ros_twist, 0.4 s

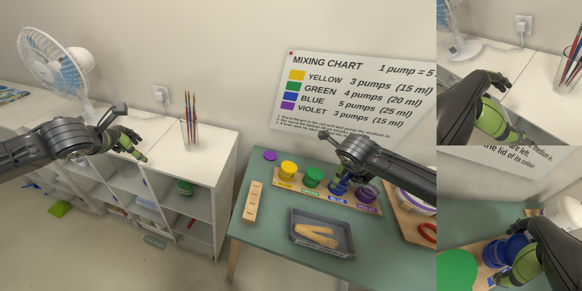R 471 -435 66, -5 0 -100, 40 -91 -2, 76, tips 15 2 124, 24 92 126, 6 92 125, -10 40 66, -22 39 59. L 500 245 194, 23 -40 -89, -86 -51 0, 80, tips 15 1 124, 24 -94 125, 6 -94 125, -10 -40 66, -21 -39 60. Base. Head 0 43. Camera 106 0 578, 73 0 -68, 0 -100 0

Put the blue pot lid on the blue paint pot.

right_twist: {linear: {x: 0.000, y: -0.001, z: 0.047}, angular: {x: 0.00, y: 0.00, z: 0.00}}
right_gripper: {position: 0.076}
right_thumb: {thumb_x: 0.000, thumb_y: 0.000, thumb_z: 0.000}
right_index: {index_x: 0.000, index_y: 0.000, index_z: 0.000}
right_middle: {middle_x: 0.000, middle_y: 0.000, middle_z: 0.000}
right_ring: {ring_x: 0.000, ring_y: 0.000, ring_z: 0.000}
right_little: {little_x: 0.000, little_y: 0.000, little_z: 0.000}
left_twist: {linear: {x: 0.000, y: 0.000, z: 0.000}, angular: {x: 0.00, y: 0.00, z: 0.00}}
left_gripper: {position: 0.080}
left_thumb: {thumb_x: 0.000, thumb_y: 0.000, thumb_z: 0.000}
left_index: {index_x: 0.000, index_y: 0.000, index_z: 0.000}
left_middle: {middle_x: 0.000, middle_y: 0.000, middle_z: 0.000}
left_ring: {ring_x: 0.000, ring_y: 0.000, ring_z: 0.000}
left_little: {little_x: 0.000, little_y: 0.000, little_z: 0.000}
cmd_vel: {linear: {x: 0.000, y: 0.000}, angular: {z: 0.000}}
head: {pan: 0.00, tilt: 0.00}
